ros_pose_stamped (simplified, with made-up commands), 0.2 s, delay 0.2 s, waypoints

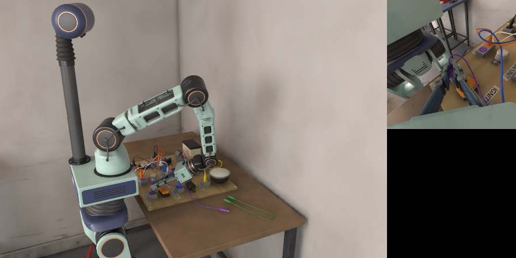R 222 75 76, -75 43 -51, 50 87 0, 11. Base. Camera -200 -1309 873, 38 86 -35, 91 -41 -1
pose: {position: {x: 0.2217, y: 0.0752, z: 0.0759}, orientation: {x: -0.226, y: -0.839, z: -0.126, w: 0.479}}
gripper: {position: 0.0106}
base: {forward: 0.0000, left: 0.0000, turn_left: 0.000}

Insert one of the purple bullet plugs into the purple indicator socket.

pose: {position: {x: 0.2217, y: 0.0753, z: 0.0694}, orientation: {x: -0.226, y: -0.841, z: -0.130, w: 0.474}}
gripper: {position: 0.0000}
base: {forward: -0.0004, left: 0.0003, turn_left: 0.000}
